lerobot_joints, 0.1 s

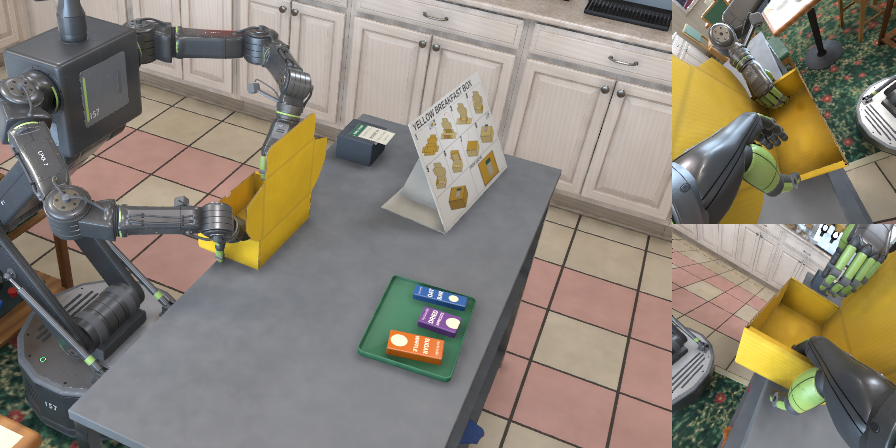R joints 67 32 -70 68 109 -75 -58, 509 -107 838, -18 8 -98, 3 100 7, 34, tips 15 22 125, 21 71 125, 4 70 125, -12 72 122, -27 74 109. L joints 90 34 -85 82 106 -74 -36, 512 104 951, -5 18 -98, -12 98 18, 52, tips 15 -13 124, 21 -80 125, 4 -80 125, -12 -81 122, -28 -83 110. Torso joints 375. Base. Camera 1255 -1318 1946, -30 76 -58, 90 42 8
{"right_j1.pos": 66.9, "right_j2.pos": 31.7, "right_j3.pos": -69.8, "right_j4.pos": 68.0, "right_j5.pos": 109.3, "right_j6.pos": -75.0, "right_j7.pos": -57.9, "right_grip.pos": 35, "right_thumb_x.pos": 15.0, "right_thumb_y.pos": 21.8, "right_thumb_z.pos": 124.7, "right_index_x.pos": 20.8, "right_index_y.pos": 71.1, "right_index_z.pos": 125.4, "right_middle_x.pos": 4.2, "right_middle_y.pos": 70.0, "right_middle_z.pos": 125.0, "right_ring_x.pos": -12.2, "right_ring_y.pos": 72.1, "right_ring_z.pos": 121.5, "right_little_x.pos": -27.4, "right_little_y.pos": 73.9, "right_little_z.pos": 109.3, "left_j1.pos": 90.2, "left_j2.pos": 33.7, "left_j3.pos": -85.0, "left_j4.pos": 82.3, "left_j5.pos": 105.9, "left_j6.pos": -73.9, "left_j7.pos": -35.8, "left_grip.pos": 54, "left_thumb_x.pos": 14.9, "left_thumb_y.pos": -13.2, "left_thumb_z.pos": 123.9, "left_index_x.pos": 21.0, "left_index_y.pos": -80.4, "left_index_z.pos": 125.1, "left_middle_x.pos": 3.7, "left_middle_y.pos": -80.1, "left_middle_z.pos": 125.0, "left_ring_x.pos": -12.4, "left_ring_y.pos": -81.1, "left_ring_z.pos": 121.7, "left_little_x.pos": -27.8, "left_little_y.pos": -82.8, "left_little_z.pos": 109.6, "t1.pos": 375.2, "forward.pos": 0.0, "left.pos": 0.0, "turn_left.pos": 0.0}

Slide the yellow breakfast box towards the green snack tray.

{"right_j1.pos": 66.6, "right_j2.pos": 30.3, "right_j3.pos": -70.4, "right_j4.pos": 65.3, "right_j5.pos": 109.8, "right_j6.pos": -76.4, "right_j7.pos": -58.2, "right_grip.pos": 38, "right_thumb_x.pos": 14.9, "right_thumb_y.pos": 21.7, "right_thumb_z.pos": 124.6, "right_index_x.pos": 20.8, "right_index_y.pos": 70.9, "right_index_z.pos": 125.3, "right_middle_x.pos": 3.2, "right_middle_y.pos": 76.5, "right_middle_z.pos": 127.0, "right_ring_x.pos": -12.2, "right_ring_y.pos": 71.9, "right_ring_z.pos": 121.5, "right_little_x.pos": -28.0, "right_little_y.pos": 73.5, "right_little_z.pos": 109.2, "left_j1.pos": 85.2, "left_j2.pos": 37.5, "left_j3.pos": -81.2, "left_j4.pos": 79.9, "left_j5.pos": 110.7, "left_j6.pos": -74.2, "left_j7.pos": -49.8, "left_grip.pos": 55, "left_thumb_x.pos": 14.8, "left_thumb_y.pos": -12.4, "left_thumb_z.pos": 124.1, "left_index_x.pos": 20.8, "left_index_y.pos": -80.8, "left_index_z.pos": 125.0, "left_middle_x.pos": 3.7, "left_middle_y.pos": -80.1, "left_middle_z.pos": 125.0, "left_ring_x.pos": -12.4, "left_ring_y.pos": -81.3, "left_ring_z.pos": 121.6, "left_little_x.pos": -27.8, "left_little_y.pos": -82.6, "left_little_z.pos": 109.6, "t1.pos": 374.9, "forward.pos": 0.0, "left.pos": 0.0, "turn_left.pos": 0.0}
